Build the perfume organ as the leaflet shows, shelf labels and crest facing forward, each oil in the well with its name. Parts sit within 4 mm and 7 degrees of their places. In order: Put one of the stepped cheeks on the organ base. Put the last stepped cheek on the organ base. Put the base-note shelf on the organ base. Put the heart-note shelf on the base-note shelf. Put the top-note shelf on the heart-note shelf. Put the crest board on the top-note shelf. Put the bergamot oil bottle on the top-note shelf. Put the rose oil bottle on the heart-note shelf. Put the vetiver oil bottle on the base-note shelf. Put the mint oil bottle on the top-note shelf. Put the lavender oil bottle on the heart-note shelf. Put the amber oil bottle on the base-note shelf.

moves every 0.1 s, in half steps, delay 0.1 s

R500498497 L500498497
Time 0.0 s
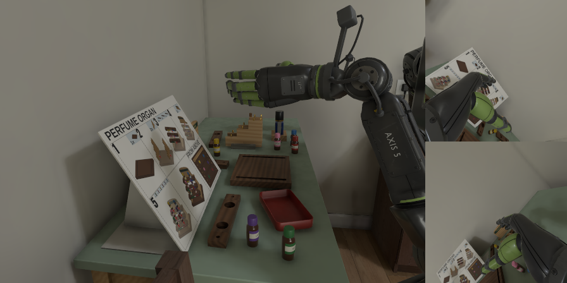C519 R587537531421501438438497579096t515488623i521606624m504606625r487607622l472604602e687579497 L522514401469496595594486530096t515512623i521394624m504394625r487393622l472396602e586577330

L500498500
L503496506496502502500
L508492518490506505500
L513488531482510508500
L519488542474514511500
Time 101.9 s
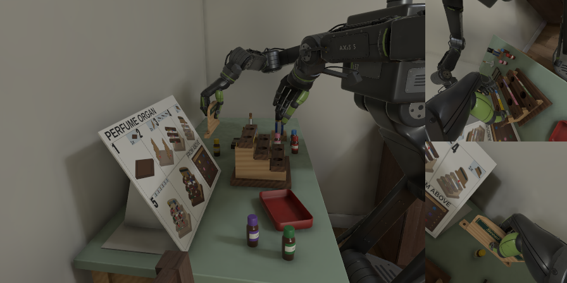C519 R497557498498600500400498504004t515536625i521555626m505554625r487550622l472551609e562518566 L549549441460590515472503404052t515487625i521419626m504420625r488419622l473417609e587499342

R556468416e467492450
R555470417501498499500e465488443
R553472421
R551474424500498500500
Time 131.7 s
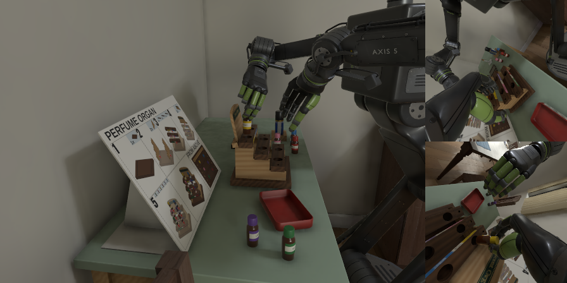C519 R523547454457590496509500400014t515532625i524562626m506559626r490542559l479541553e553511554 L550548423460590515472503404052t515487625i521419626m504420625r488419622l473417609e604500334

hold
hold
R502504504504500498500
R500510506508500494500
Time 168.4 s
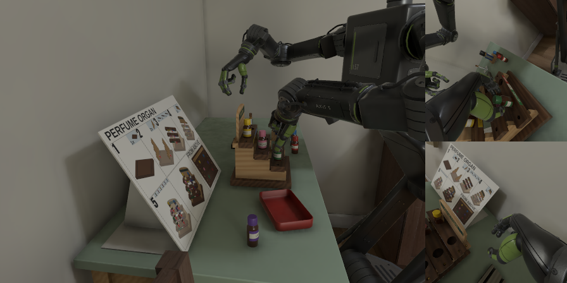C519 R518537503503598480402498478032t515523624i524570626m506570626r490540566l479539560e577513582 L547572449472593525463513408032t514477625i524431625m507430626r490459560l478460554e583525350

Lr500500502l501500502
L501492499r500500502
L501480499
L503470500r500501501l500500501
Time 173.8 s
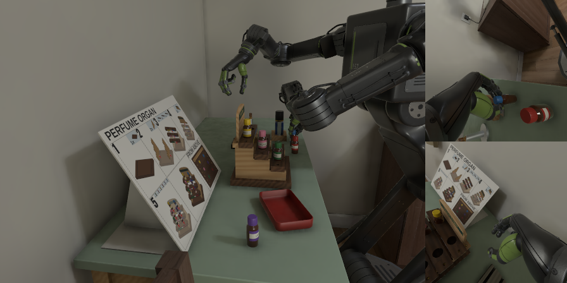C519 R518537503503598479402498478032t515523624i524570626m506570626r490540566l479539560e577512582 L579586526476591535418500442016t515471624i524440626m506440625r490460566l478461560e563541423

Lt500497500i500503500m500500499
Lt500491498i499505499m500500499r500500499l501500499
L501496499i499505499r500500497l501500497
L501480499t501492498m500503499
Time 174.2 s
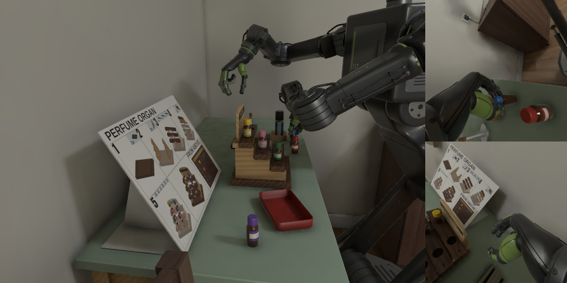C519 R518537503503598479402498478032t515523624i524570626m506570626r490540566l479539560e577512582 L579586526476591535418500442015t515471624i524441626m506440625r490460566l479461560e563541423

L503462497i499505499r500500497l500500497
L504452498r500500497l500500498
L503454500l500500498
L503468500t501492498i499505498r500500497l501499498
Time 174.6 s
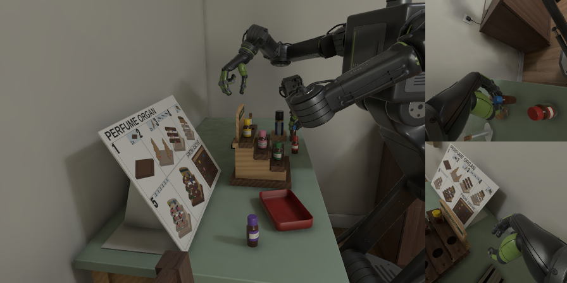C519 R518537503503598479402498478032t515523624i524570626m506570626r490540566l479539560e577512582 L579579526476591535418500442014t515470624i524441626m506441625r490460562l479460556e561538423

Ll501499498
Lr500499497l500499498
Ll500500498
Lt501491498i499506498m500504499l500500498
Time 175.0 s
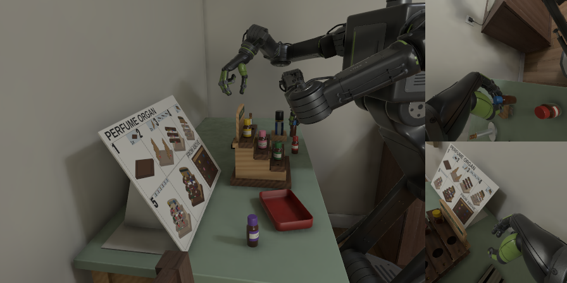C519 R518537503503598479402498478032t515523624i524570626m506570626r490540566l479539560e577512582 L579576526476591535418500442014t515470624i524441625m506441625r490460558l479459553e560536423

Lr499499499l500499498
hold
Lr500499499
L501494496r500499499
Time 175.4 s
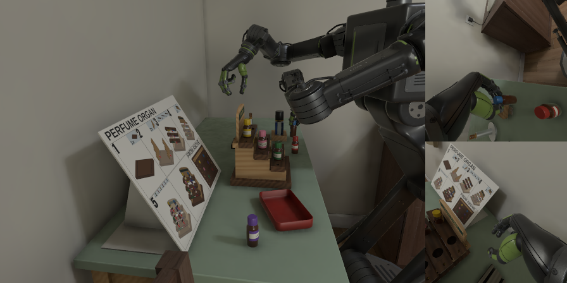C519 R518537503503598479402498478032t515523624i524570626m506570626r490540566l479539560e577512582 L579576526476591535418500442013t515470624i524441625m507441625r490459557l478458551e560536423

L500474494
L494452489500498500500t501492498i499505498m499503498r500498499
L475440471500492500500e475456474
L456438451499484499500e467436450
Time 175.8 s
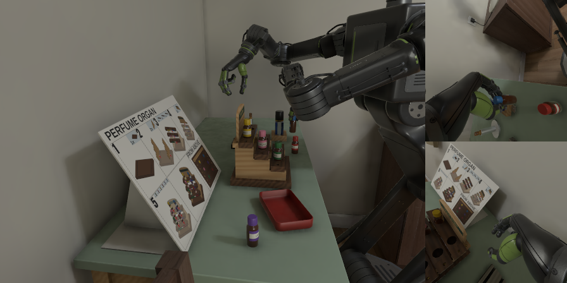C519 R518537503503598479402498478032t515523624i524570626m506570626r490540566l479539560e577512582 L577569524475591534419500441013t515470624i524442625m506441625r490457556l478458551e559534423

L441440437498480496500t501493498m500502499e472436436
L436448430498480496500i499504499r499500501l500500501e484454431
L433456428497480497500e493468431
L432458429497480497500t501494499e497472432
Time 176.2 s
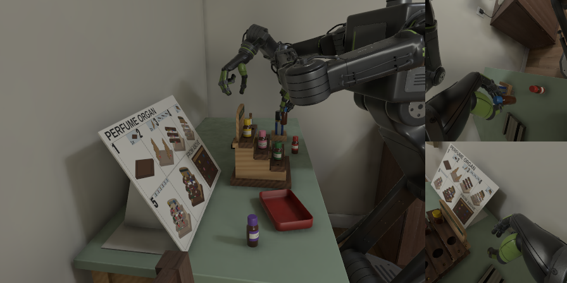C519 R517537503503598479402498478032t515523624i524570626m506570626r490540566l479539560e577512582 L564557510473592529429501430013t515469624i524441625m506441625r490457556l478458551e553522409

L432460429499480499500
L432462426499478499500
L432464426499478499500
L429464426499478499500
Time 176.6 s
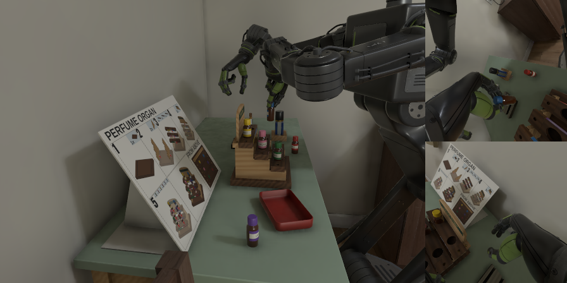C519 R518537503503598479402498478032t515523624i524570626m506570626r490540566l479539560e577513582 L548549495470592524441502419014t515470624i524441625m506441625r489457557l478458552e554516394

L431466428499478499500
L435474432497480500500r500501500
L448492444499484501500
L466510463500488500500
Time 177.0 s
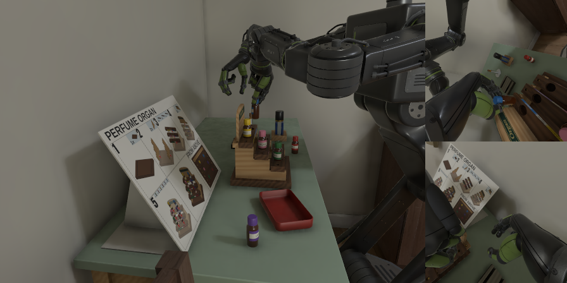C519 R517537503503598480402498478032t515523624i524570626m506570626r490540566l479539560e577512582 L532543480467593518454501411014t515470624i524441625m506441625r489457557l478458552e556513382

L484524479
L497526492
L503516500
hold
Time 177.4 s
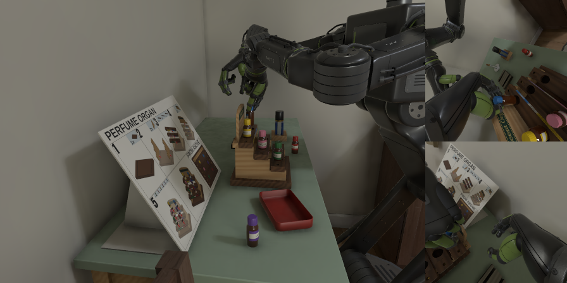C519 R517537503503598480402498478032t515523624i524570626m506570626r490540566l479539560e577512582 L529548476467593517457501410014t515470624i524441625m506441625r490458557l478458552e558515379

hold
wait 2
L503502497497500500500
L503508497496500499500
L503510500
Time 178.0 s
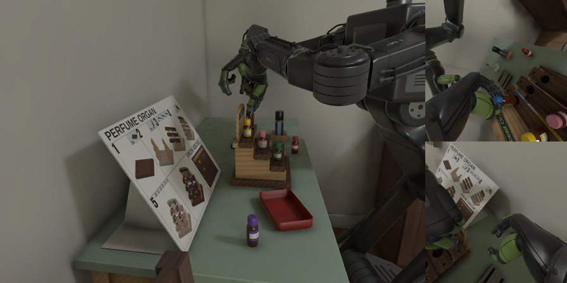C519 R518537503503598480402498478032t515523624i524570626m506570626r490540566l479539560e577512582 L529549476467593516457500410014t515470624i524441625m506441625r490458557l478458552e558516379

L503510500e499498501
L503508497
L501506496
L503508497
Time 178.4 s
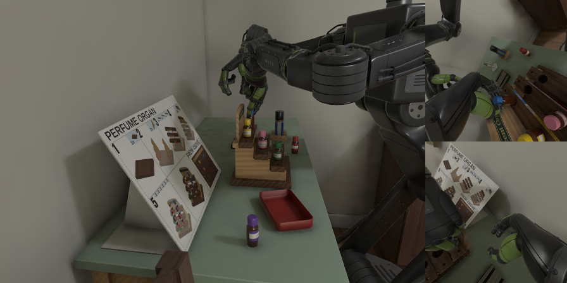C519 R517537503503598479402498478032t515523624i524570626m506570626r490540566l479539560e577513582 L529551476467593515457499410014t515470624i524441625m506441625r490458557l478458552e558515379

L501510499
L501510499
L503508500
L504504498
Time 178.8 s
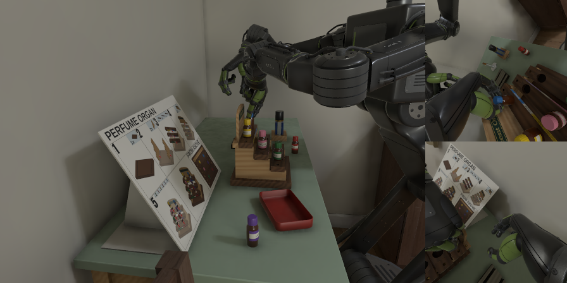C519 R518537503503598479402498478032t515523624i524570626m506570626r490540566l479539560e577513582 L529554476467593515457499410014t515470624i524441625m506441625r490458557l478458552e558517379

hold
hold
Lm500501500
hold
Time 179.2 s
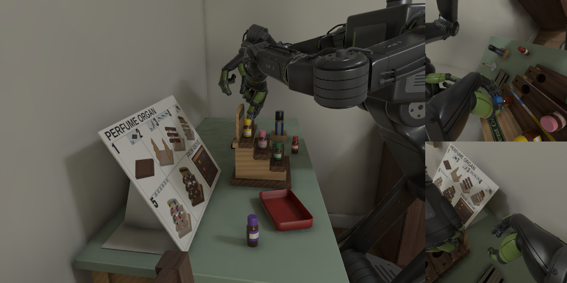C519 R518537503503598479402498478032t515523624i524570626m506570626r490540566l479539560e577513582 L529554476467593515457499410014t515470624i524441625m506440625r490458557l478458552e558517379

hold
Lt501497499i500502499
Lt500501500i500501500m500501500
Lt500502500i500498500m500498500
Lt500504500i500496500m500496500
Lt500508500i500488500m500490500r500500502l500500501
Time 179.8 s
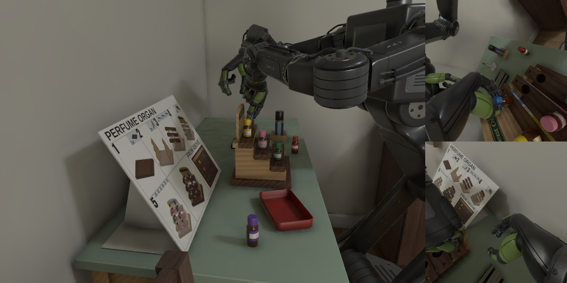C519 R518537503503598479402498478032t515523624i524570626m506570626r490540566l479539560e577513582 L529554476467593515457499410016t514471624i524441625m506440625r490458557l478458552e558517379

Lt500505500i500490500r501503503l501502503
Li500494500m500495500r500502506l501503504
Lt501499500r500500504l501502505
L501490499r500500503l500500503
